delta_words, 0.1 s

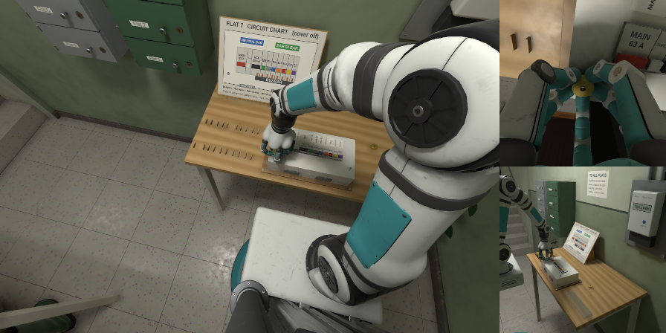R 95 667 390, 0 100 0, 55 0 -84, 18, tips 0 -17 145, 17 -5 145, 11 13 146, -10 14 145, -16 -5 145. Base. Camera 760, 0 90 44, 100 0 0

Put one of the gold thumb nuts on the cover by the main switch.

R right 0 tipaway 0 close 15t500511494i486504492m490489492r509490493l515502492 B500500500
